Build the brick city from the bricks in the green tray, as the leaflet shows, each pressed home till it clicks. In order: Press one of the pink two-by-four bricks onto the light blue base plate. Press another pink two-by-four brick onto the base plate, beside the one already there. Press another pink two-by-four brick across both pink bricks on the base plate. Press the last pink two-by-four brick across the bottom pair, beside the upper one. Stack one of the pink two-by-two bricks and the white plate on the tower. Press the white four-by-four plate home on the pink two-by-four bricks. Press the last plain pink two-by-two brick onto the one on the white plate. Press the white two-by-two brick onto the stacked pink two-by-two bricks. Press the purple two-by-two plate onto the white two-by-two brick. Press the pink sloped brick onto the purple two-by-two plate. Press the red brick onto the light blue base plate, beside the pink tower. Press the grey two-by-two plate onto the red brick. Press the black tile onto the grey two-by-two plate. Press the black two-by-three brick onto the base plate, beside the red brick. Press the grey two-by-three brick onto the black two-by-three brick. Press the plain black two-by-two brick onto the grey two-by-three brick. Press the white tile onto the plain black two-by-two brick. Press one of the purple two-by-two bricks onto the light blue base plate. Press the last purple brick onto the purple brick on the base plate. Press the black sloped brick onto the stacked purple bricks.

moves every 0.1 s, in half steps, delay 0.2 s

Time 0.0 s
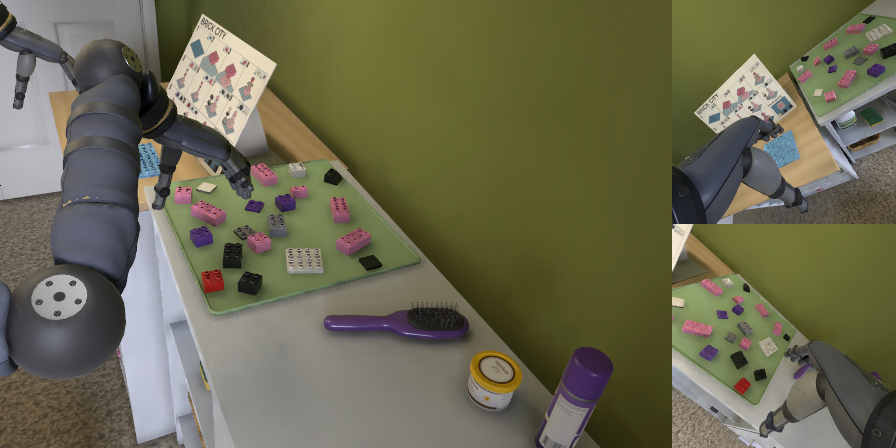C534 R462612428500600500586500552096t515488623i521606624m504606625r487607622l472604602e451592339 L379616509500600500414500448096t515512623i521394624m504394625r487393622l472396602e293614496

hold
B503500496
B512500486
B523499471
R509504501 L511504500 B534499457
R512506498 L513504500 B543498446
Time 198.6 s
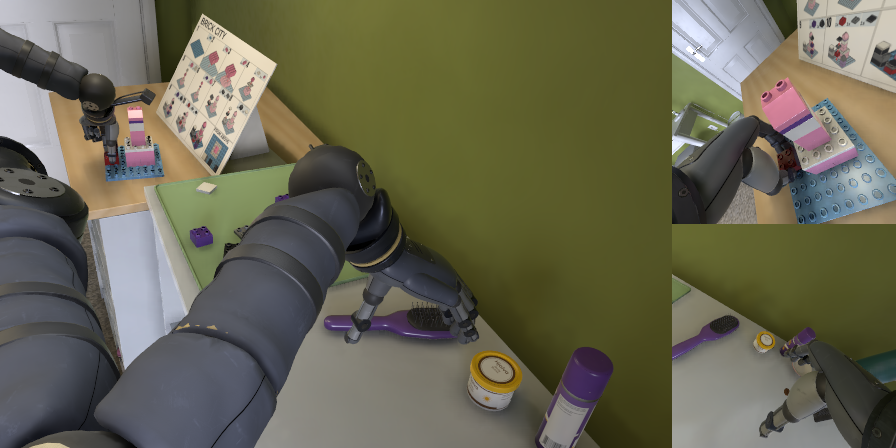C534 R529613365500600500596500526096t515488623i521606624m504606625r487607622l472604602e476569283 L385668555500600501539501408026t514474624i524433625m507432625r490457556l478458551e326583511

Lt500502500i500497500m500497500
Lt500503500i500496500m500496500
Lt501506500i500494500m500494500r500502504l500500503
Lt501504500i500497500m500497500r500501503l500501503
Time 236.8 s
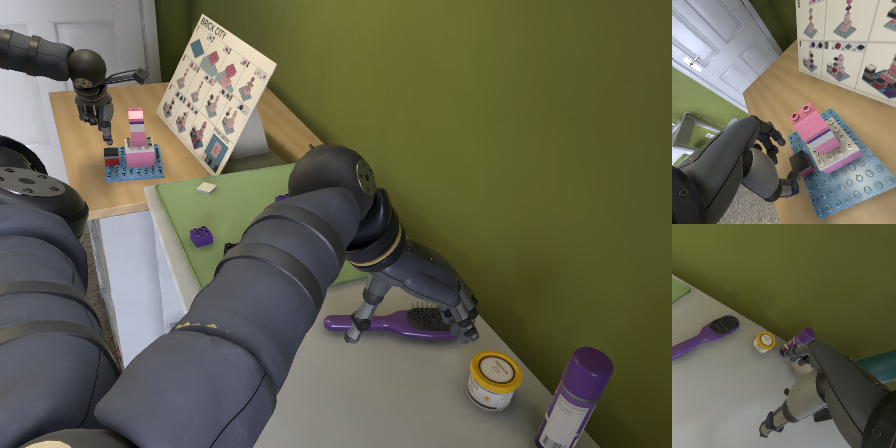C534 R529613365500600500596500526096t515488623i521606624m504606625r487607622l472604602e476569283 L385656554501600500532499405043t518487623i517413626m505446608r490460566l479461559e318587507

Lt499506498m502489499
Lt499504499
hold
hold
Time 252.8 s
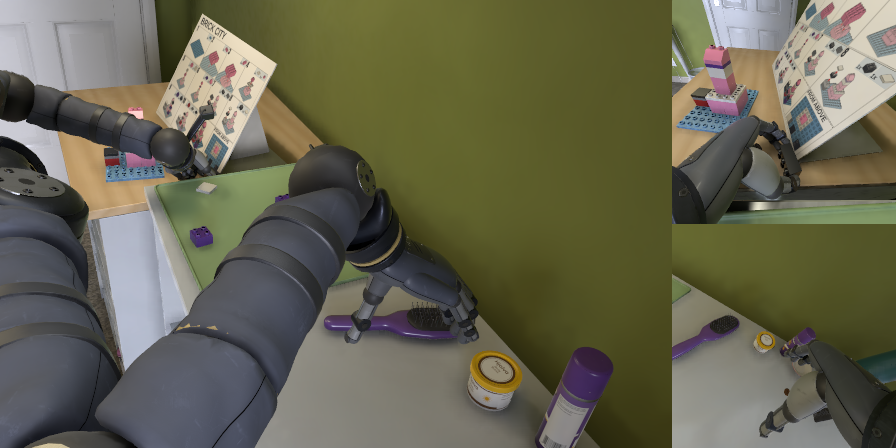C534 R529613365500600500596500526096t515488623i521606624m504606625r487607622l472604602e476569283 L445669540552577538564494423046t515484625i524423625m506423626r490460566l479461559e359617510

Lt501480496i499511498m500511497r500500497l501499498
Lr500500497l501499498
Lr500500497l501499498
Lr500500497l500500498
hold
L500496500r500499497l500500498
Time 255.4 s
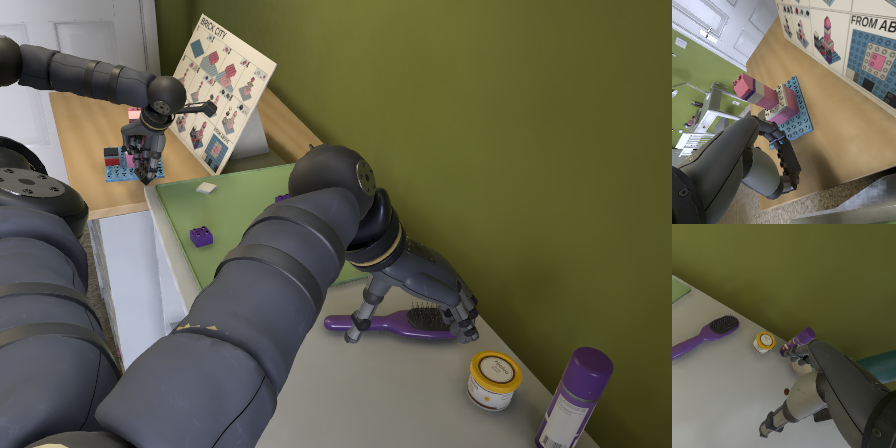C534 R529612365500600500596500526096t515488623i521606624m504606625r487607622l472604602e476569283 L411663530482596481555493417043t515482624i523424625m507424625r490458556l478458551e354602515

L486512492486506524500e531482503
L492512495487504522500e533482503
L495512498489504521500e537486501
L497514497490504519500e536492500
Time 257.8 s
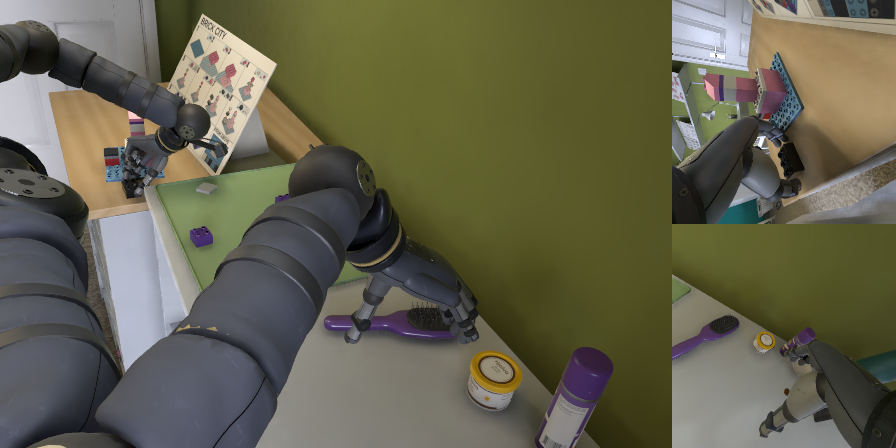C534 R529613365500600500596500526096t515488623i521606624m504606625r487607622l472604602e476569283 L406670526450579465551495414059t515490624i523415626m507417625r490460561l478460555e371595516

Lr500500502l501501504
Li501498499r500500502
Lr500500502
Lr500500502
L500490500500502500500t500501500i501498500m500498500
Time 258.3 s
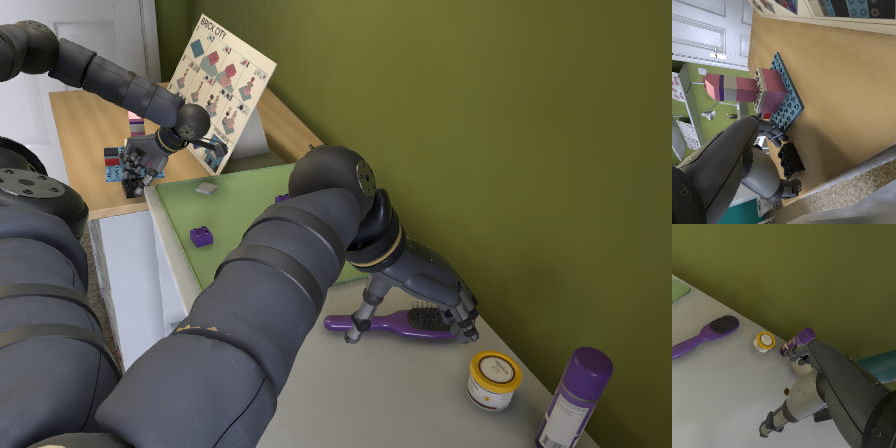C534 R529613365500600500596500526096t515488623i521606624m504606625r487607622l472604602e476569283 L406670526450580465551495414060t515490624i524414625m507417625r490460564l479461559e371595516

L500472500501506497500e498470505
L499462498502514495500t500495500i500506501m500505500e492454507
L499466496505524492500i499512501m500505500e481450507
L500474494507530489500m500505500e474460505
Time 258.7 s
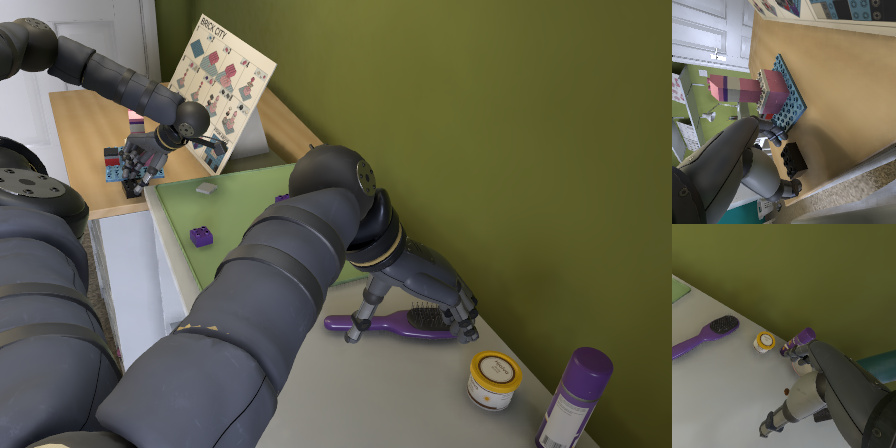C534 R529613365500600500596500526096t515488623i521606624m504606625r487607622l472604602e476569283 L406666527450580468548495413062t515491624i525412625m507415625r490460565l479461559e370589517

L499480496506532487500t500496500i499505500m500505500e470466505
L497482499504534488500t500496500i500502500
L497484497504534488500t500501500m499500500
L499482496503532486500t501492499i500506499m500504499r500499500l500500499
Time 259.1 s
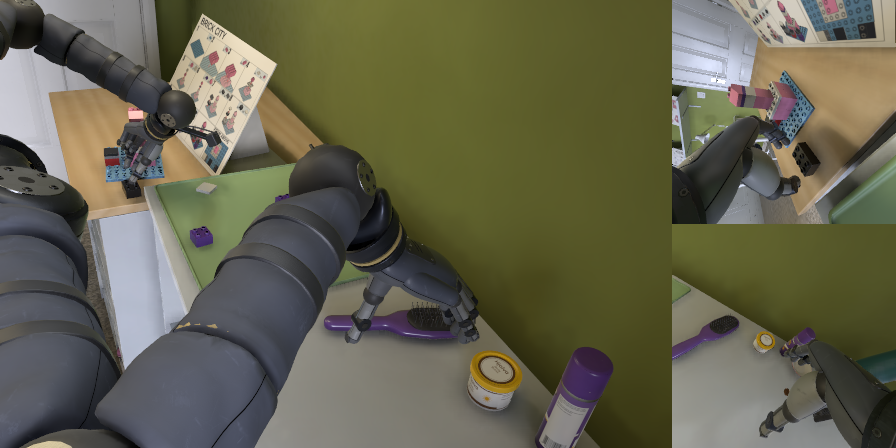C534 R529613365500600500596500526096t515488623i521606624m504606625r487607622l472604602e476569283 L406662526451585480530495405048t515485624i524423626m507421625r490460565l479461559e365583518

L499484496501532487500t500498500i500501500m500501500r500500501l500500501
L497486497501534487500t501491499i500505499m500505499r500500499l500500499
L497488497501534487500t500502500i500498500m500499500r500500501l500500501
L497490497500532487500i500498500
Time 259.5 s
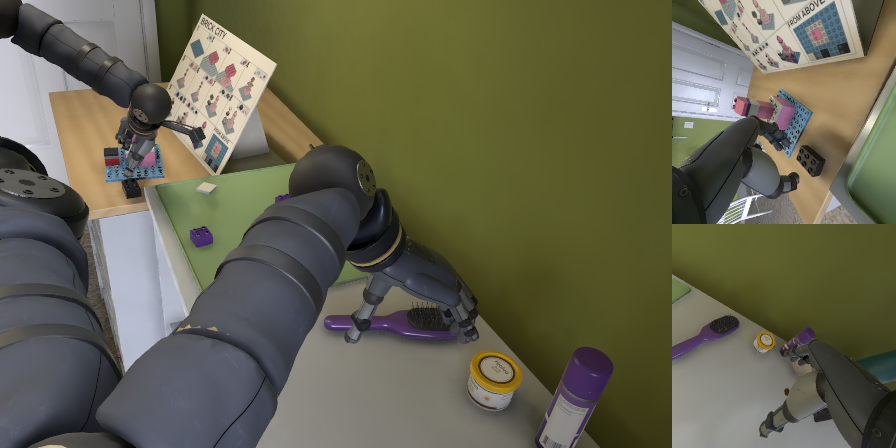C534 R529613365500600500596500526096t515488623i521606624m504606625r487607622l472604602e476570283 L406658526456590494505496400039t515480624i524427625m506425625r490460566l479461559e356580518

L497492497500532487500m500498501r500500501
L497494497497532486500
L497496499497532486500
L496498500497534486500
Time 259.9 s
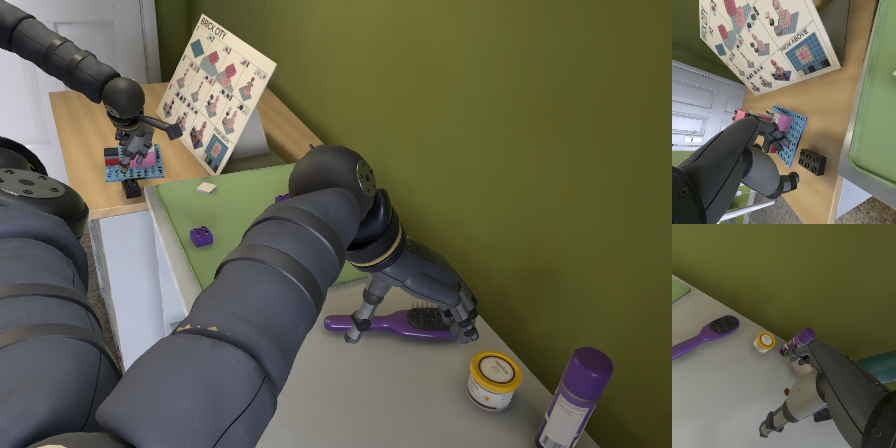C534 R529613365500600500596500526096t515488623i521606624m504606625r487607622l472604602e476570283 L406656526465594504480497402041t515481624i524425625m506424625r490460566l479461560e345579517

L495498498497534486500
L495500498495532487500
L497504499493532488500
L498506501493534488500
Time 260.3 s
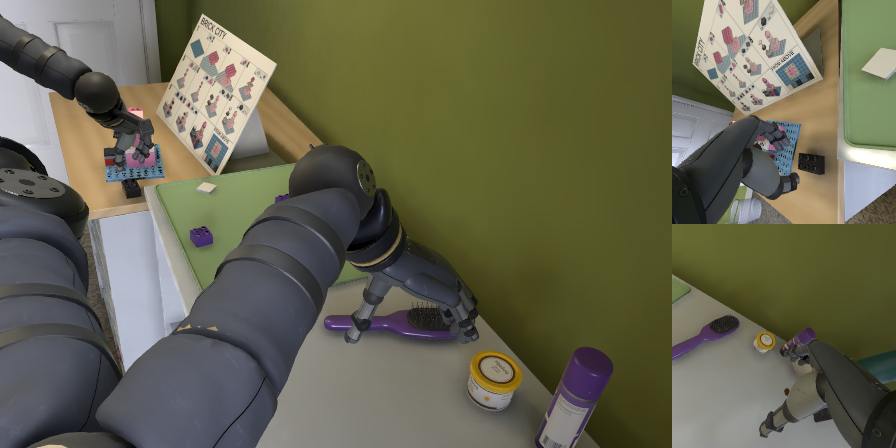C534 R529613365500600500596500526096t515488623i521606624m504606625r487607622l472604602e476570283 L405656526476597510456498410042t515482624i524425625m506424625r490460566l479461560e331579513

L496508501493532488500
L496508500491532488500
L496508500490534491500
L496510501490534491500
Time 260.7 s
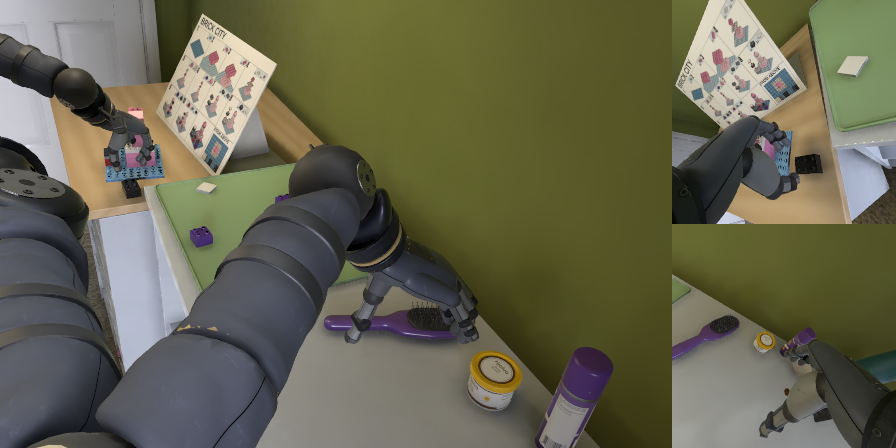C534 R529613365500600500596500526096t515488623i521606624m504606625r487607622l472604602e476570283 L405657526487599509435499424042t515482624i524425625m506424625r490460566l479461560e319581508

L498512501490532489500
L498516501490528491500
L497522503493524492500
L499520503494516496500
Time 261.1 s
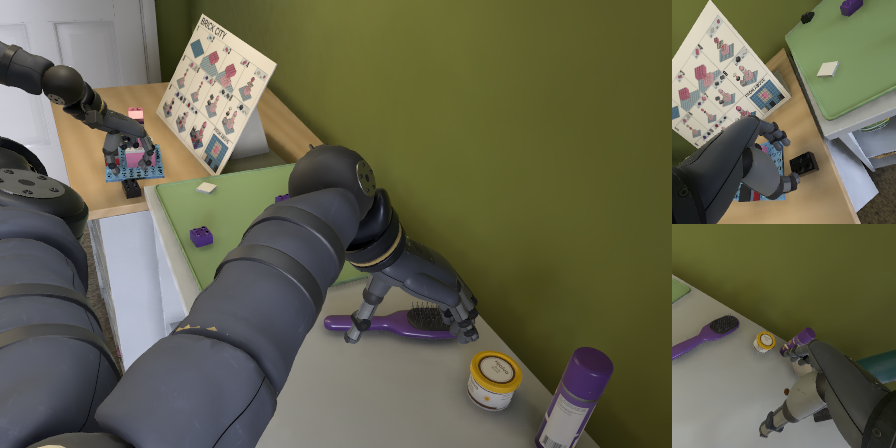C534 R529613365500600500596500526096t515488623i521606624m504606625r487607622l472604602e476570283 L405659525496600504418499443042t515482624i524425625m506424625r490460566l479461560e311582503

L500510500
L501502497500502500500
hold
hold
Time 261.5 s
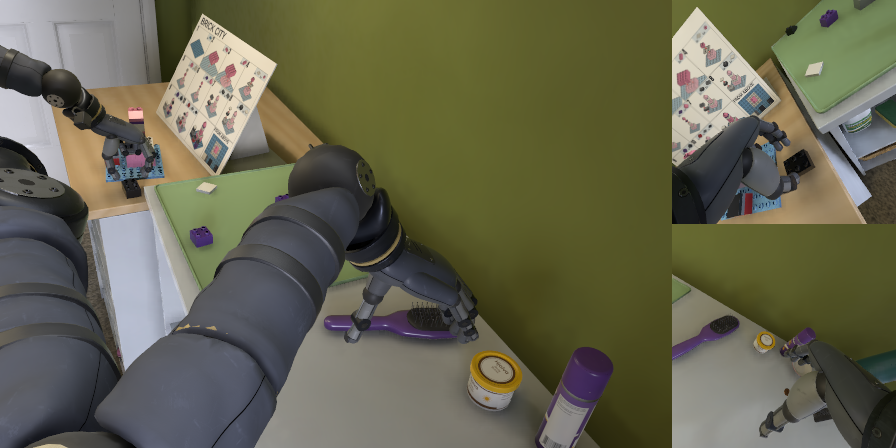C534 R529613365500600500596500526096t515488623i521606624m504606625r487607622l472604602e476570283 L405663526500600500412500453042t515482624i524425625m506424625r490460566l479461560e311583503

L497510499499498498500
L495522498
L495528498
L498526501
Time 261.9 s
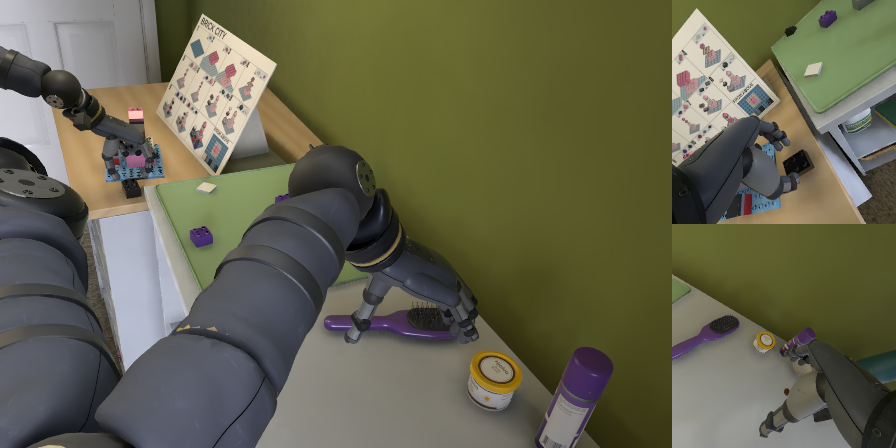C534 R529613365500600500596500526096t515488623i521606624m504606625r487607622l472604602e476570283 L405663525500600500412500453042t515482624i524425625m506424625r490460566l479461560e311583502

L500520500
L500512500
L500506500
hold
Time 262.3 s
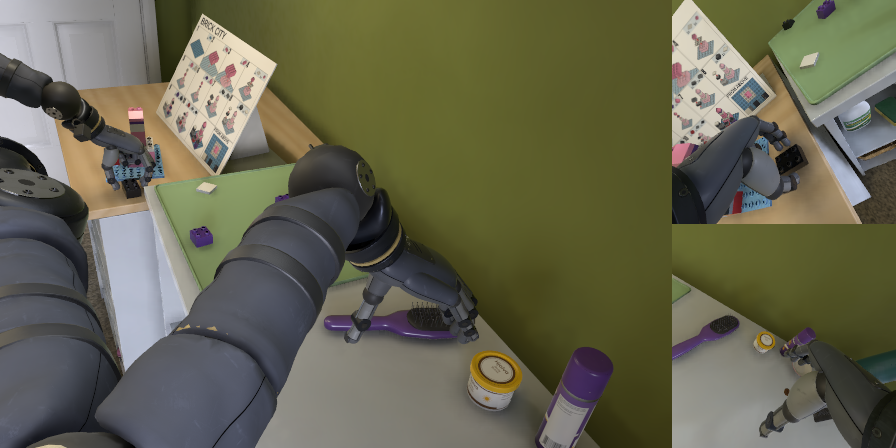C534 R529613365500600500596500526096t515488623i521606624m504606625r487607622l472604602e476570283 L404669525500600500412500453042t515482624i524425625m506424625r490460566l479461560e312584504

L500500500
Lt500496500i500504500m500505500
Lt500495500i500505500
Lm500505500
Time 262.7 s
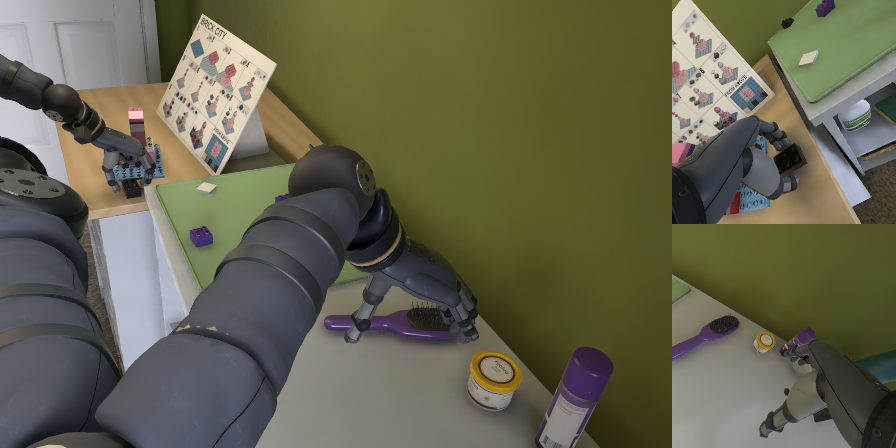C534 R529613365500600500596500526096t515488623i521606624m504606625r487607622l472604602e476570283 L404670525500600500412500453042t515482624i524425625m506424625r490460566l479461560e312584504

Lt500497500i500505500m500505500
Lt500497500i500505500m500505500
Lm500505500
Lt500502500m500503500
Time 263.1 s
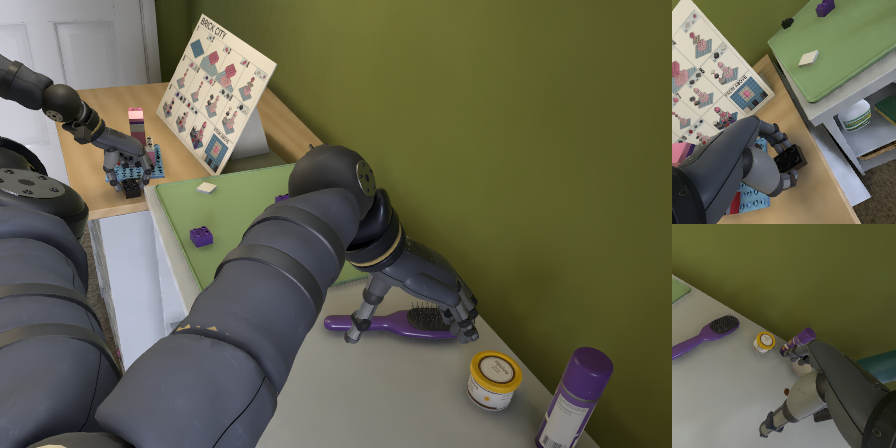C534 R529613365500600500596500526096t515488623i521606624m504606625r487607622l472604602e476570283 L404670525500600500412500453031t515477624i524431625m506431626r490460566l479461560e312584504

Lt501486497i499506498m500507497r500500498l500500498
Lt503470490i498513496m499513494r500500497l501500497
Lt504458482i498518493m499518491
Lt504461483i498519493r500500497l501499497
Lt504461483i498520493m499519491r500500497
